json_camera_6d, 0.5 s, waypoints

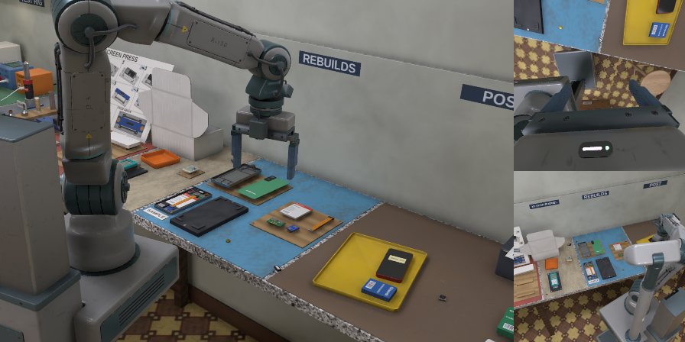R 14 -8 1204, -3 91 40, 91 19 -36, 110. Base. Camera 771, 3 -91 -40
{"arm": {"position": [0.014, -0.008, 1.204], "rotation": [0.405, -0.356, 0.842, 0.913, 0.191, -0.359], "gripper": 0.110}, "base": [0.000, 0.000, 0.000]}

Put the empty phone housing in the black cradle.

{"arm": {"position": [0.014, -0.008, 1.204], "rotation": [0.406, -0.356, 0.842, 0.913, 0.192, -0.359], "gripper": 0.110}, "base": [0.097, -0.007, -0.149]}
